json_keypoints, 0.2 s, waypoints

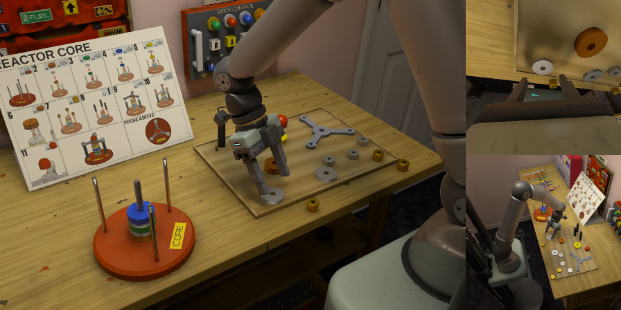R 361 146 914, -44 -17 -88, 36 -93 0, 66. Base. Camera -211 582 1479, 70 -42 -58, -51 -86 1
{"arm": {"points": [413.5, 166.3, 1020.0, 345.7, 185.7, 913.9, 376.8, 106.0, 913.9]}, "base": [0.0, 0.0, 0.000]}

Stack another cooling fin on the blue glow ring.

{"arm": {"points": [413.5, 166.3, 1011.0, 345.6, 185.7, 904.9, 376.8, 106.0, 904.9]}, "base": [0.0, -0.2, 0.000]}
